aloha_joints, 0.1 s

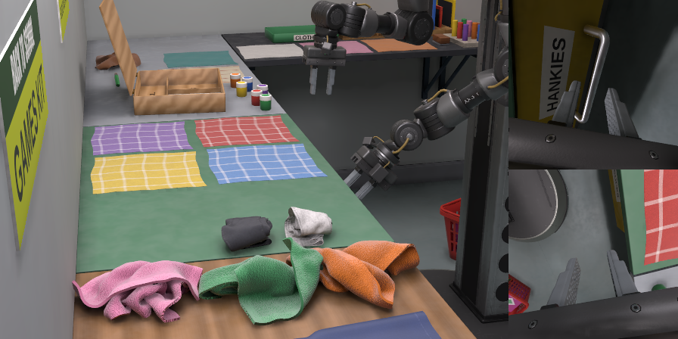R joints -7 4 -20 115 -2 -103 -67, 357 -163 892, 8 0 -100, 100 -1 8, 36. L joints -12 7 -33 72 25 -17 -73, 381 180 708, 70 0 -71, -71 -1 -70, 33. Torso joints 932. Base. Camera 928 1906 1437, -17 -92 -34, -98 18 -1
[-0.210, 0.117, -0.576, 1.257, 0.437, -0.294, -1.270, 0.30, -0.116, 0.068, -0.358, 2.003, -0.028, -1.791, -1.171, 0.33, 0.932, 0.000, 0.000, 0.000]

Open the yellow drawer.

[-0.171, 0.100, -0.569, 1.179, 0.423, -0.260, -1.249, 0.27, -0.115, 0.068, -0.358, 2.003, -0.028, -1.791, -1.170, 0.33, 0.932, 0.000, 0.000, 0.000]
